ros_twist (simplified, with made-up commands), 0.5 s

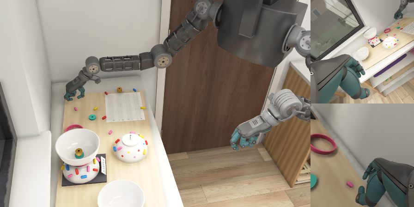R 559 -665 68, -4 -14 -99, 91 -41 2, 11, tips 17 28 107, 18 66 107, 7 44 74, -10 40 66. L 518 241 313, 0 0 -100, -77 64 0, 40, tips 15 -19 125, 23 -74 125, 6 -74 125, -10 -40 66. Base. Camera 1408 492 1183, -62 -46 -63, -62 78 4

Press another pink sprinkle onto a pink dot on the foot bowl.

right_twist: {linear: {x: 0.000, y: 0.002, z: -0.044}, angular: {x: -0.27, y: 0.10, z: 0.03}}
right_gripper: {position: 0.012}
right_thumb: {thumb_x: 0.000, thumb_y: 0.000, thumb_z: 0.000}
right_index: {index_x: 0.000, index_y: 0.000, index_z: 0.000}
right_middle: {middle_x: 0.000, middle_y: 0.000, middle_z: 0.000}
right_ring: {ring_x: 0.000, ring_y: 0.000, ring_z: 0.000}
left_twist: {linear: {x: 0.000, y: 0.000, z: 0.000}, angular: {x: 0.00, y: 0.00, z: 0.00}}
left_gripper: {position: 0.040}
left_thumb: {thumb_x: 0.000, thumb_y: 0.000, thumb_z: 0.000}
left_index: {index_x: 0.000, index_y: 0.000, index_z: 0.000}
left_middle: {middle_x: 0.000, middle_y: 0.000, middle_z: 0.000}
left_ring: {ring_x: 0.000, ring_y: 0.000, ring_z: 0.000}
cmd_vel: {linear: {x: 0.000, y: 0.000}, angular: {z: 0.000}}
